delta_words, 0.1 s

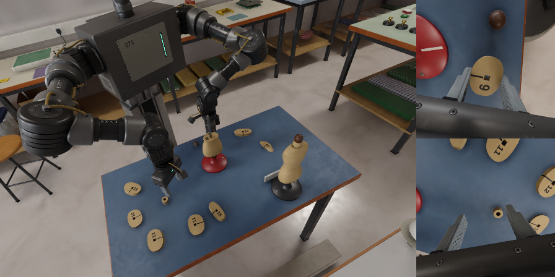R -206 687 454, 0 100 0, -43 0 -90, 67. L -66 762 778, 1 100 0, -9 0 100, 47. Base. Camera 809, -8 71 70, 99 11 0

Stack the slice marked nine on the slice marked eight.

R right 0 L up 37 near 1 ccw 20 close 4 B500500500
